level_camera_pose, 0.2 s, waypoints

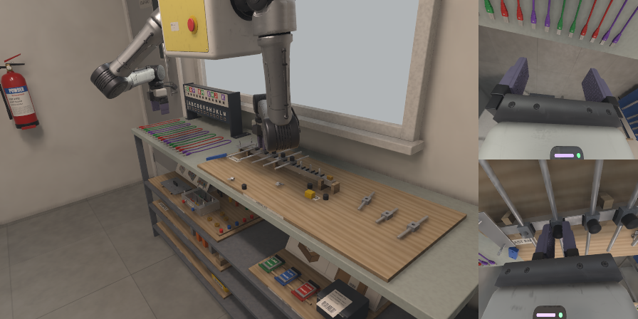R 74 451 1225, 0 100 0, 59 0 -81, 17. L -404 346 1522, 0 100 0, 60 0 -80, 94. Base. Camera 1337, -2 38 92, 100 6 0
R519613556500600500559500419017 L399587631500600500560500420094 B500500500

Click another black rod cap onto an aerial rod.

R519613556500600500559500419024
